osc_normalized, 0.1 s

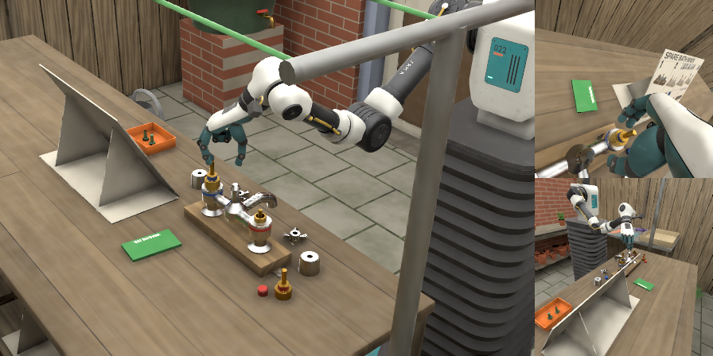R 581 -365 201, -1 0 -100, 57 -82 0, 49, tips 15 15 124, 24 79 126, 6 79 125, -10 40 66, -21 39 60. Base. Camera 1464 645 949, -61 -60 -51, -71 70 2

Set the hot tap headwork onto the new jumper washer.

[0.021, 0.087, 0.001, -0.001, 0.002, 0.113, -0.03, 0.000, 0.000, 0.000, 0.000, 0.000, 0.000, 0.000, 0.000, 0.000, 0.000, 0.000, 0.000, 0.000, 0.000, 0.000, 0.000, 0.000, 0.000]
